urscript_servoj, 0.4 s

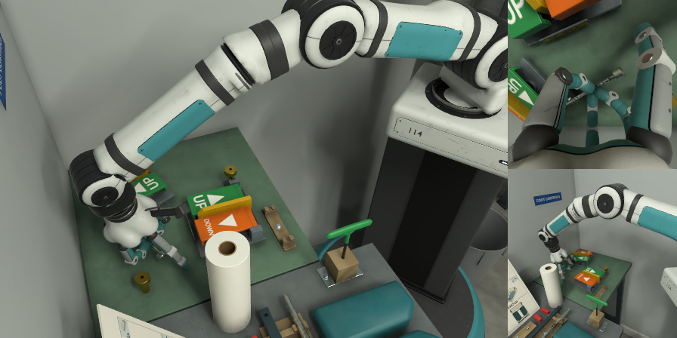R joints 36 66 56 -12 70 -11, 565 -422 28, -27 -5 -96, 91 -34 -24, 3, tips 0 -8 133, 89 -29 145, 6 7 134, -6 8 135, -90 -29 145. Torso joints 678. Base. Camera 918 59 754, -61 -40 -69, -54 84 0
servoj([0.6216, 1.1561, 0.9706, -0.2078, 1.2174, -0.1936])
rq_move(251)
set_thumb([0.000, -0.008, 0.133])
set_index([0.089, -0.029, 0.145])
set_middle([0.006, 0.007, 0.134])
set_ring([-0.006, 0.008, 0.135])
set_little([-0.090, -0.029, 0.145])
set_torso([0.678])
set_base([0.000, 0.000, 0.0000])

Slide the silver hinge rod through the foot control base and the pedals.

servoj([0.5976, 1.1896, 0.9310, -0.3688, 1.2417, -0.1276])
rq_move(255)
set_thumb([0.000, -0.006, 0.131])
set_index([0.094, -0.031, 0.142])
set_middle([0.003, 0.004, 0.131])
set_ring([-0.001, 0.002, 0.129])
set_little([-0.094, -0.031, 0.142])
set_base([0.000, 0.000, -0.0001])
